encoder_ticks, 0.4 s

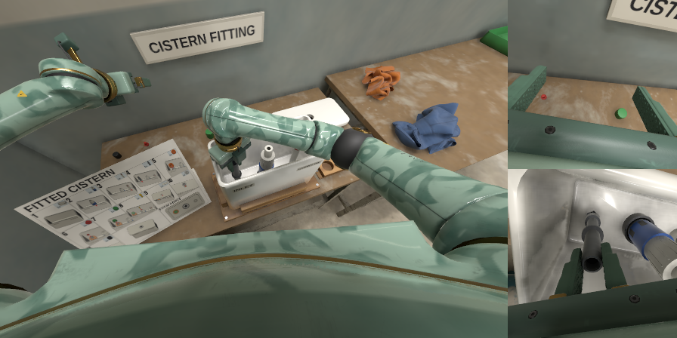R joints 59 5 -74 94 100 -129 -95, 380 35 218, 1 -1 -100, 65 -76 1, 23. L joints 67 61 -69 112 48 -77 -90, 588 334 369, 81 13 -57, 16 -99 0, 110. Torso joints 406. Base. Camera 108 -5 694, 47 -4 -88, -8 -100 0
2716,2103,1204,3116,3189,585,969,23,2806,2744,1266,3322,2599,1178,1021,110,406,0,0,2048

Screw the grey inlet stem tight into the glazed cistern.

2700,2102,1204,3106,3163,599,949,13,2806,2744,1266,3322,2599,1178,1021,110,406,0,0,2048
